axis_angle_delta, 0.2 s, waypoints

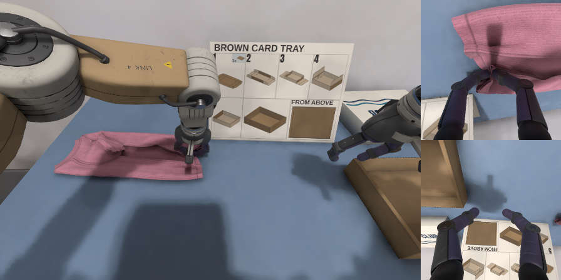R 369 -301 941, 26 1 -97, -2 100 0, 43, tips 0 -30 146, 0 30 147. L 484 56 814, 25 11 -96, 0 99 12, 0, tips 0 9 143, 0 -8 143. Base. Head 0 45. Camera 117 -2 1244, 70 0 -71, 0 -100 0

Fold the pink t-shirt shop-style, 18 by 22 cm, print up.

right position: 0.0 0.0 0.0; rotation: -0.99 0.11 -0.01 0.1; thumb: 0.0 0.0 0.0; index: 0.0 0.0 0.0
left position: 0.0 0.2 0.2; rotation: 0.19 0.96 0.22 0.2; thumb: 0.0 -2.5 -1.6; index: 0.0 3.4 -2.3
base: 0.0 0.0 0.0
